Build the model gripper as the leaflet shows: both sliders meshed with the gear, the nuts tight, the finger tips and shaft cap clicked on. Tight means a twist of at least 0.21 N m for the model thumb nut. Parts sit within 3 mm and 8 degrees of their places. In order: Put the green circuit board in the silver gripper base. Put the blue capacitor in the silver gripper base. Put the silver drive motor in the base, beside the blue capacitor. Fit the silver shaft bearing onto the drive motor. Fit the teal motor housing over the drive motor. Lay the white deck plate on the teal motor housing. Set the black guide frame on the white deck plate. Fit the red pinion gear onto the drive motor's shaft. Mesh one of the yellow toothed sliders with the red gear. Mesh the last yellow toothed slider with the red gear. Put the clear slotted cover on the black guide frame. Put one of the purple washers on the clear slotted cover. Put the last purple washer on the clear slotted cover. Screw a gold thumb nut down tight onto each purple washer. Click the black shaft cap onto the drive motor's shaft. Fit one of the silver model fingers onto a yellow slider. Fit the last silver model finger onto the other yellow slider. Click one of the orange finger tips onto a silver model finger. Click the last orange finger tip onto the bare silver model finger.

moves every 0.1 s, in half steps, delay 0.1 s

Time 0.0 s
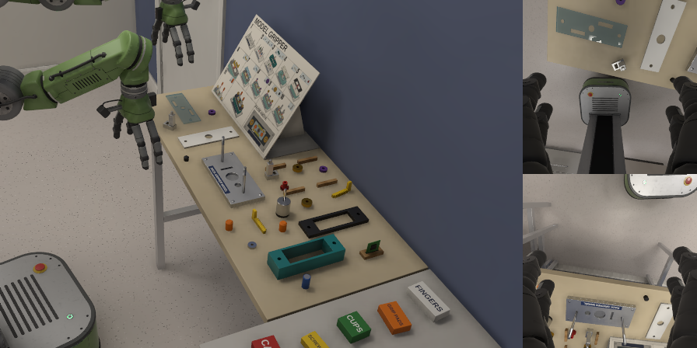C536 R437705561500600500440500580127t518426647i518574647m482574647r482426647e365669553 L446690664500600500560500420126t518574647i518426647m482426647r482574647e372643647

R498498500 L496498499
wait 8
R498498500
R503494490500502500500t500506500i500494500m500494500r500506500
R514490474500506500500t500512500i500489500m500489500r500511500
R534498446500516500500t500511500i500489500m500489500r500511500e534494503
R552512423500524500500t500509499i500490499m500490499r500510499e546490501 Le502500500
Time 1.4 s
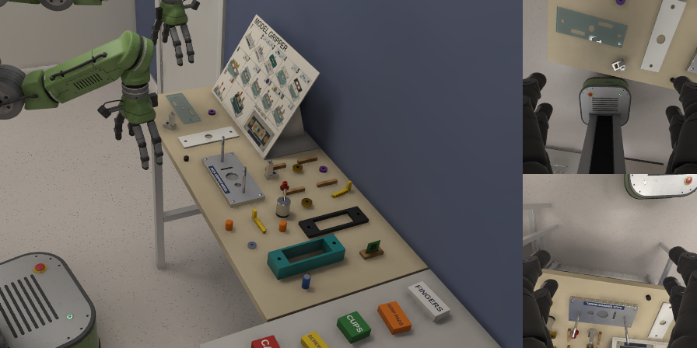C536 R438704559500600500441500581119t518433647i518567647m482567647r482433647e366668554 L446690664500600500560500420126t518574647i518426647m482426647r482574647e372643647

R564522408500530498500t500506500i500489500m500489500r500511500e559492494
R567526401498534498500t500505500i500489500m500489500r500511500e567502485
R567528399498536498500t500505500i500488500m500488500r500512500e572508478
R565526402498534498500t500507500i500489497m500489497r500511497
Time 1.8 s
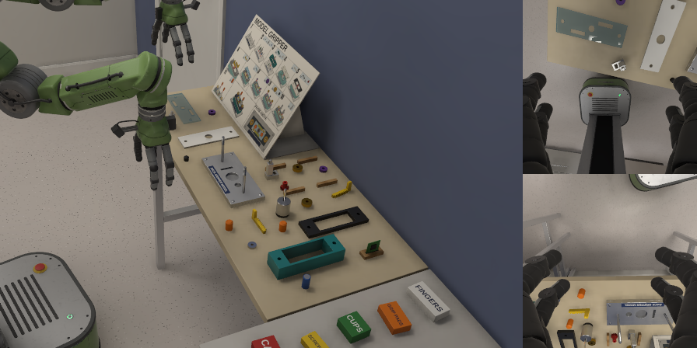C536 R451709541499600501459499591095t518443647i518553647m482553647r482447647e378667552 L446690664500600500560500420126t518574647i518426647m482426647r482574647e372644647

R557520415498528498500t500508500i500489492m500489492r500511492
R546516430498522498500t500508500i500487486m500487486r500513486
R529510452498514498500t500509497i500488487m500488487r500512487
R516506470t500509492i500496493m500496493r500504493
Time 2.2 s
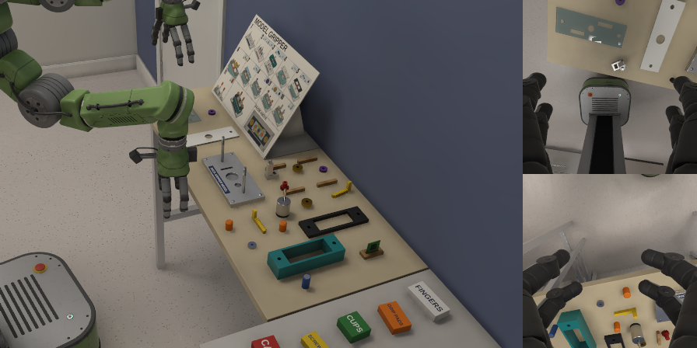C536 R463714523499600501478499598069t518452647i518537639m482537639r482463639e392668546 L446690664500600500560500420126t518574647i518426647m482426647r482574647e372644647

R506502487498502498500t500509490i500498497m500498497r500502497
Rt500511487i500499499m500499499r500501499
Rt500511495i500493497m500493497r500507497
Rt500498502i500499500m500499500r500501500
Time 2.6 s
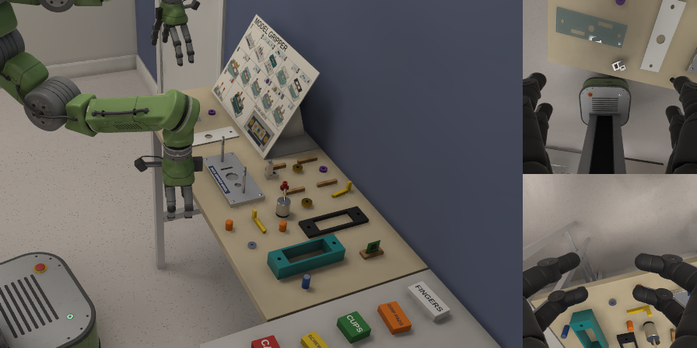C536 R466715518500600501481499598049t518466635i518531631m482531631r482469631e395668544 L446690664500600500560500420126t518574647i518426647m482426647r482574647e372644647

Rt500498498
Rt500501496
R496496501t500506497i500492497m500492497r500508497
Rt500499500i500501500m500501500r500499500
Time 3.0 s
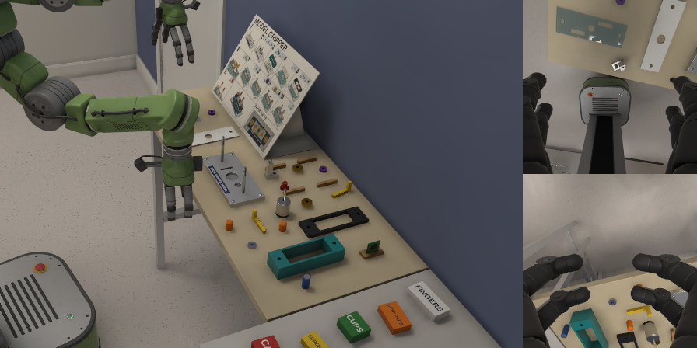C536 R466715518500600500481500598046t518468632i518529631m482529631r482471631e395668544 L446690664500600500560500420126t518574647i518426647m482426647r482574647e373644647

Rt500500499
hold
hold
hold
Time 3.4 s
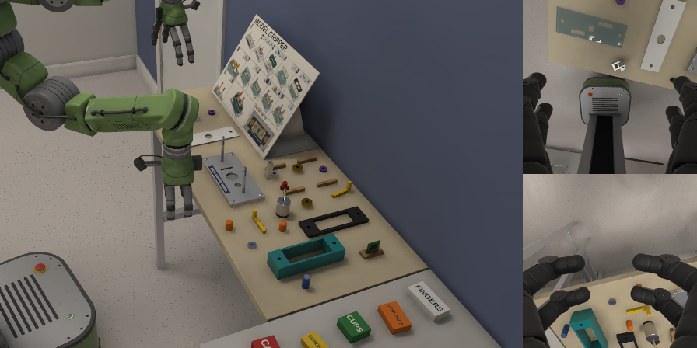C536 R466715519500600500481500598044t518470631i518530631m482530631r482470631e395668544 L446690664500600500560500420126t518574647i518426647m482426647r482574647e372644647

hold
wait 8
L482498510t500494500i500506500m500506500r500494500
L463500519500498500500t500489500i500511500m500511500r500489500
L431506532500490500500t500489500i500511500m500511500r500488500
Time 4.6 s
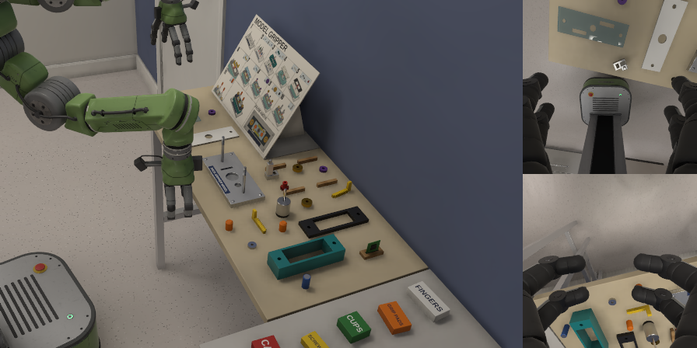C536 R466715519500600500481499598044t518470631i518530631m482530631r482470631e395668544 L444690666500600500561500420123t518570647i518430647m482430647r482570647e372644647

L407512543500480500500t500491500i500511500m500511500r500489500
L389518553500470500500t500494500i500511500m500511500r500489500
L385522554500466502500t500495500i500511500m500511500r500489500
L385524556500462502500t500495500i500511500m500511500r500489500e419524504
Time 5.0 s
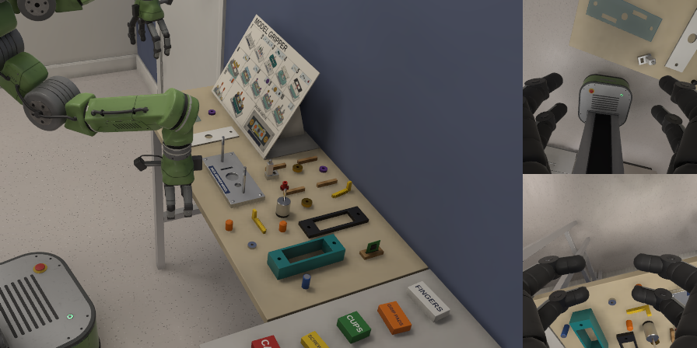C536 R466715519500600501481499598044t518470631i518530631m482530631r482470631e395668544 L425693675501600500573499431097t518558647i518445647m482445647r482555647e357652649

L387524556500460502500t500493499i500511497m500511497r500489497
L387524554500458502500t500492500i500511493m500511493r500489493
L387526554500456502500t500491500i500512487m500512487r500488487
L387522556500454502500t500491497i500512487m500512487r500488487
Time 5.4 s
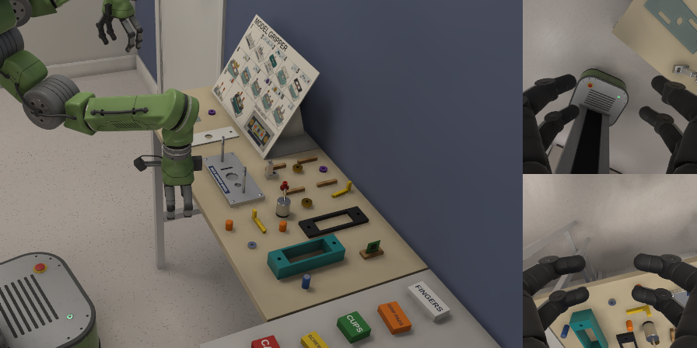C536 R466715519500600501481499598044t518470631i518530631m482530631r482470631e395667544 L402698686501600500589499455073t518549647i518460642m482460642r482540642e340658649

L385524556499452504500t500491493i500504493m500504493r500496493
L385522556500450502500t500491490i500504496m500504496r500497496
L385522556500450502500t500489487
L385522556500450502500t500489496i500507497m500507497r500493497
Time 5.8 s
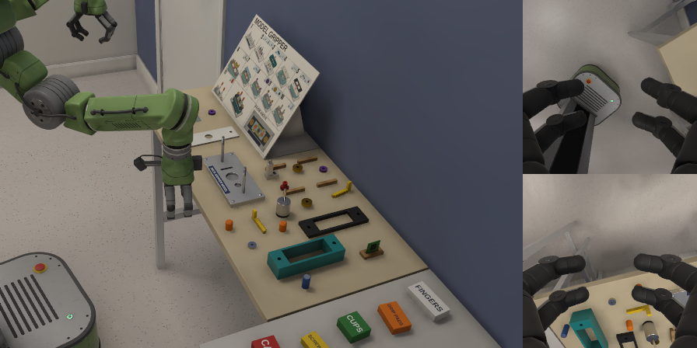C536 R466715519500600501481499598044t518470631i518530631m482530631r482470631e395667544 L379702698501600500599499488051t518536638i518469631m482469631r482531631e326663647

L387522556500452502500t500503502i500501500m500501500r500499500
L387520556500452502500t500502499
L385518556500452502500t500500495
L385518556502454502500t500496497i500505498m500505498r500495498
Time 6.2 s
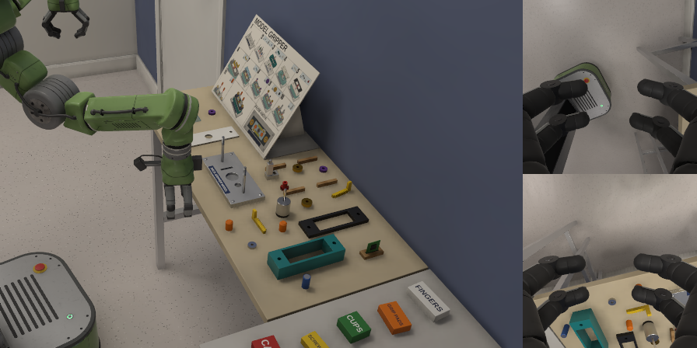C536 R466715519500600501481499598044t518470631i518530631m482530631r482470631e395667544 L355707710501600499597499523046t518533634i518471631m482471631r482529631e318666646

L385520556502456502500t500491498i500514494m500514494r500486494
L385518556502458502500t500501500i500499500m500499500r500500499
L383518556500460502500t500501498i500493502m500493502r500506502
L383518556500464502500t500503499i500491503m500491503
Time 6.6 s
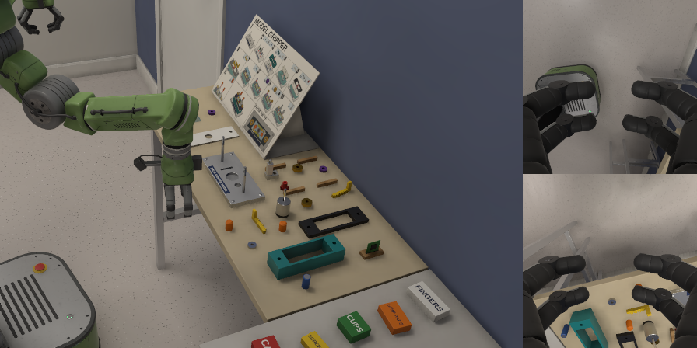C536 R466715519500600501481499598044t518470631i518530631m482530631r482470631e395667544 L332711721501600500586499552036t518529632i518476629m482476629r482523628e314668648

L385516554502468502500
L398514548502476502500
L413512540502484502500
L439508528
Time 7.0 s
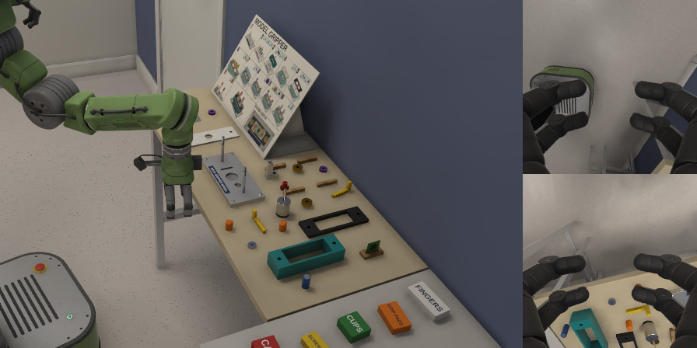C536 R466715519500600500481500598044t518470631i518530631m482530631r482470631e395667544 L310714732501600499573500568044t518530631i518470630m482470630r482529630e310668656

L461504517
L481500507
hold
hold
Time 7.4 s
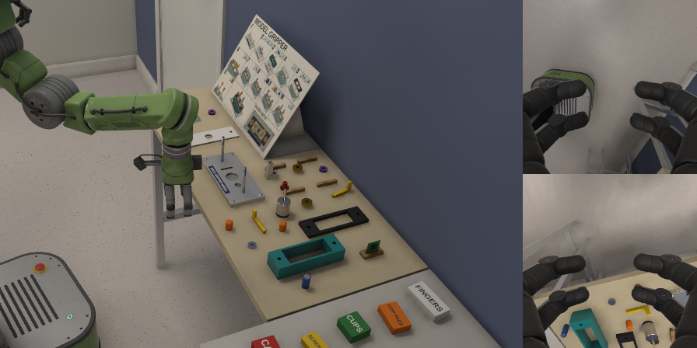C536 R466714519500600500481500598044t518470631i518530631m482530631r482470631e395667544 L303715735501600500572500569044t518530631i518470631m482470631r482529630e308668660

hold
hold
hold
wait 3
B502498499
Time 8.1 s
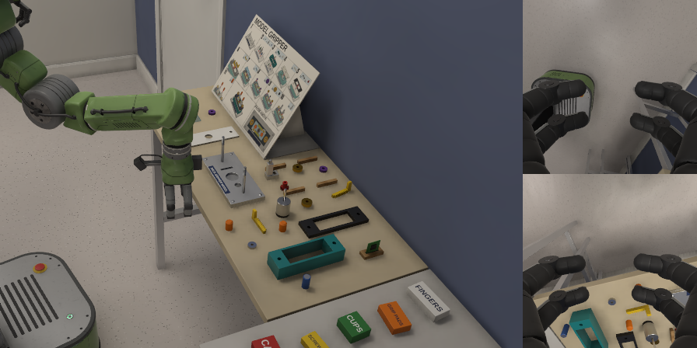C536 R466715519500600500481500598044t518470631i518530631m482530631r482470631e395667544 L303715735500600500572500569044t518530631i518470631m482470631r482529630e308668660

B507493497
L498500498 B514486494
B522479491
B529472487
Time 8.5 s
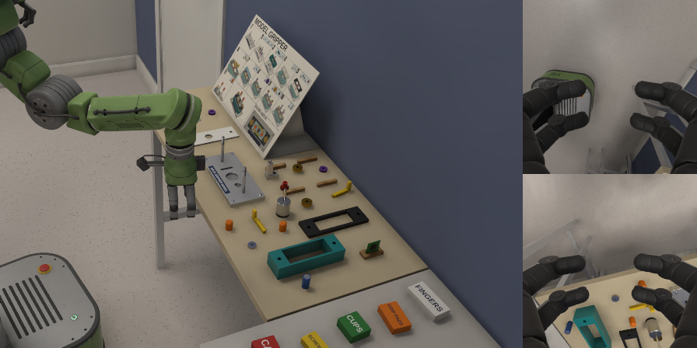C536 R469714517501600500483500598044t518470631i518530631m482530631r482470631e399667543 L309715735501600500573499568044t518530631i518470631m482470631r482529630e312668659

B535465484
B540460482
B544455481
B547453479
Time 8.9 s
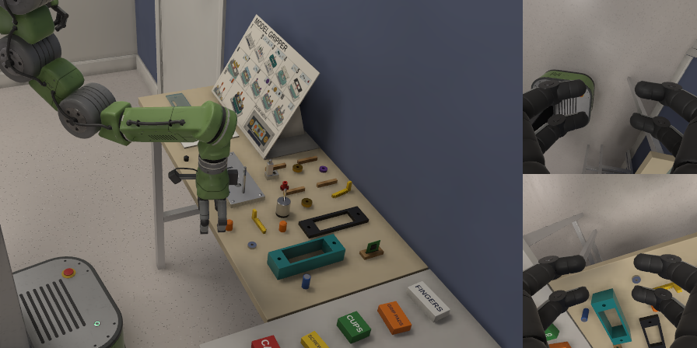C536 R488714507500600500487500599044t518470631i518530631m482530631r482470631e416667537 L338715732500600500576500565044t518530631i518470631m482470631r482529630e335668657

B549451478
B550450477
B549450478
B547452479
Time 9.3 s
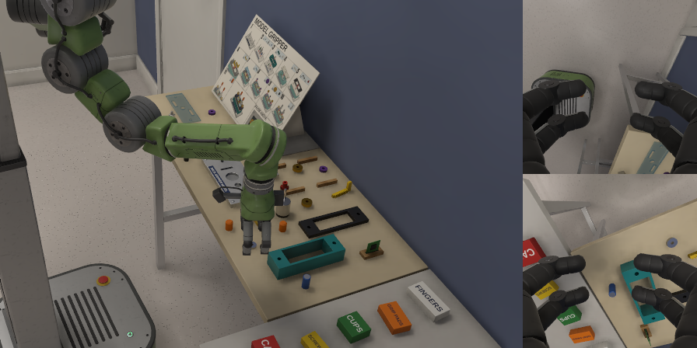C536 R512714492500600500494500600044t518470631i518530631m482530631r482470631e442667527 L377715726500600500580500560044t518530631i518470631m482470631r482529630e369668652

B544456480
B540460482
B535465484
B529471487
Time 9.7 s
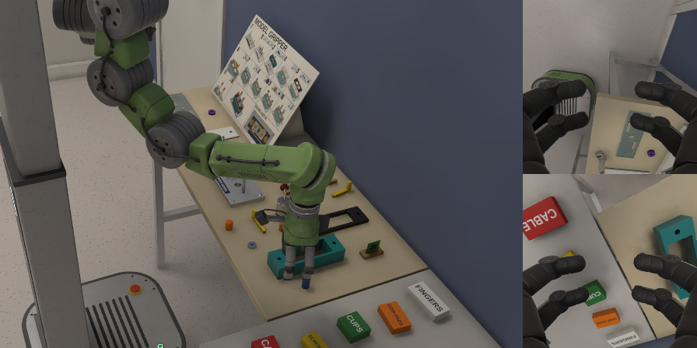C536 R533715477500600501499499600044t518470631i518530631m482530631r482470631e465667516 L411715719500600500583500555044t518530631i518470631m482470631r482529630e399668645

L494500502 B523478490
B515485494
B508492497
hold
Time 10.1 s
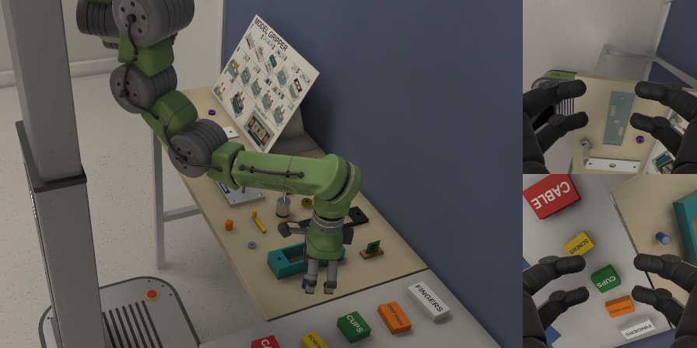C536 R542715470500600501502499600044t518470631i518530631m482530631r482470631e476667510 L426715715500600500585500553044t518530631i518470631m482470631r482529630e415668640

hold
hold
hold
hold
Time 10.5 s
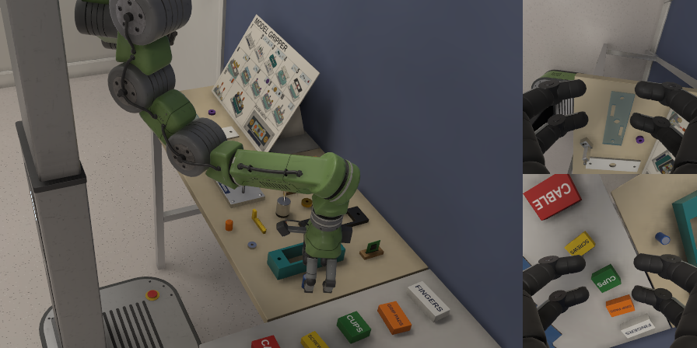C536 R541714470500600500502500600044t518470631i518530631m482530631r482470631e477667509 L425715715501600500585499553044t518530631i518470631m482470631r482529630e416668640

hold
hold
hold
hold
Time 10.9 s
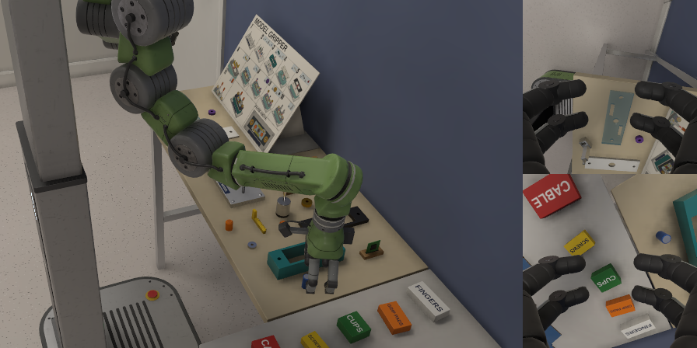C536 R542715470500600500502500600044t518470631i518530631m482530631r482470631e477667509 L427715715500600500585500553044t518530631i518470631m482470631r482529630e416668640

hold
E504502
E524511
E554525
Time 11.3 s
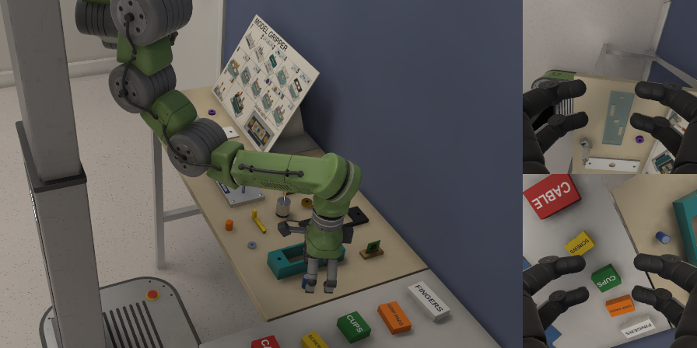C536 R541714470500600500502500600044t518470631i518530631m482530631r482470631e477667509 L426715715500600500585500553044t518530631i518470631m482470631r482529630e416668640

E583538
E598544
E591541
E564529
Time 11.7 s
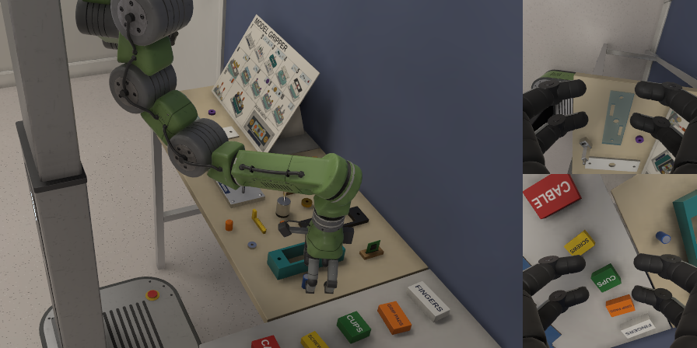C536 R541715470500600500502500600044t518470631i518530631m482530631r482470631e477667509 L426715715500600500585500553044t518530631i518470631m482470631r482529630e416668640

hold
hold
hold
hold
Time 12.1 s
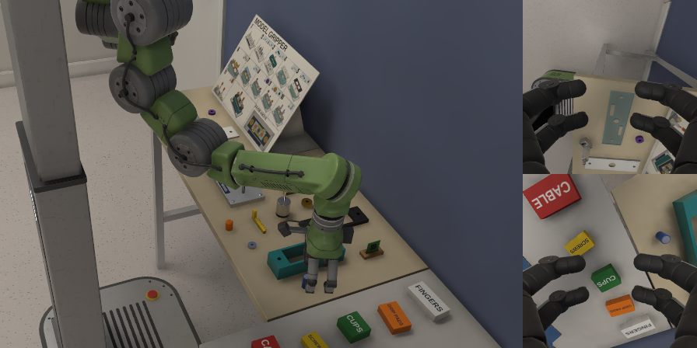C536 R541715470500600500502500600044t518470631i518530631m482530631r482470631e477667509 L426715715500600500585500553044t518530631i518470631m482470631r482529630e416668640

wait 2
R505496509500498500500t500503500i500498500m500498500r500502500
R516494523500496500500t500508500i500493500m500493500r500507500
R535504548500492500500t500512500i500488500m500488500r500512500
R552518569500488500500t500510500i500488500m500488500r500512500
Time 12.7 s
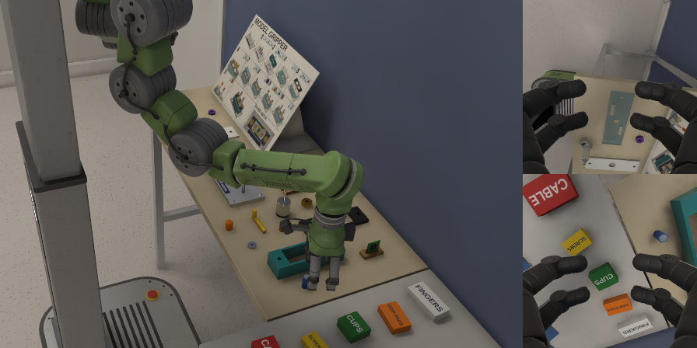C536 R543714472500600500500500600038t518474631i518528631m482528631r482472631e478667510 L426715715500600500585500553044t518530631i518470631m482470631r482529630e416668640

R563530583500482500500t500507500i500495500m500495500r500505500
R565536586501478498500i500495500m500495500r500505500
R566540589501476498500t500497498i500493497m500493497r500507497
R567540591501476498500t500496500i500498500m500498500r500502500
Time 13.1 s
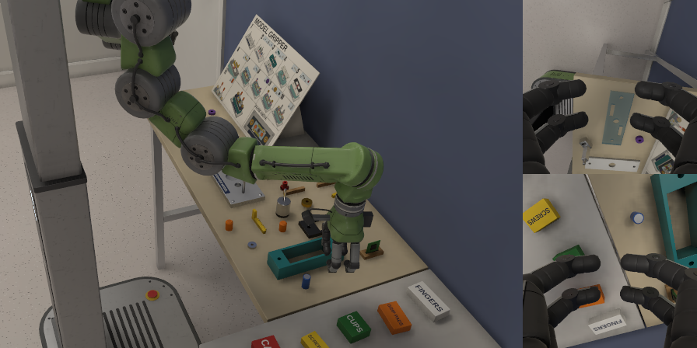C536 R555720488499600500488500599017t518485631i518518631m482518631r482482631e484668513 L426715715500600500585500553044t518530631i518470631m482470631r482529630e416668640

R567538591501476498500t500499500i500499500m500499500r500501500
R567538591502476496500t500507498i500491496m500491496r500509496
R566538589502478496500t500502501i500501501m500501501r500499501
R564536585502480496500t500501501
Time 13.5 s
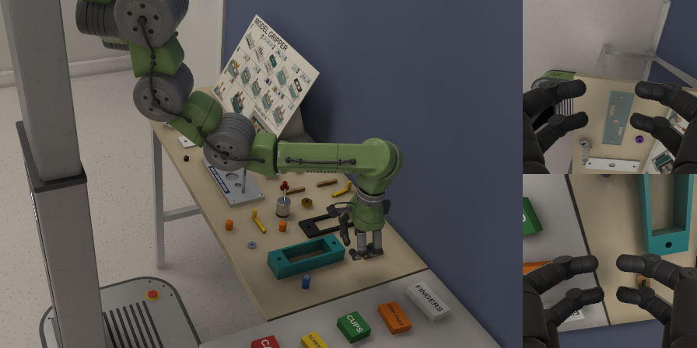C536 R570728507499600500471500596013t518484630i518512629m482512629r482488629e494668518 L426715715500600500585500553044t518530631i518470631m482470631r482529630e416668640

R554530574501484498500
R543524560501488498500
R530516540502492496500
R518508524
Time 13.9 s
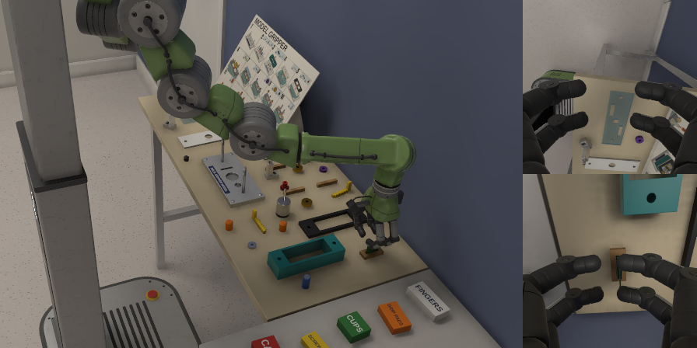C536 R582735523499600499460500592014t518485631i518515631m482515631r482485631e506664524 L426715715500600500585500553044t518530631i518470631m482470631r482529630e416668640

R506502510
hold
hold
R498500499
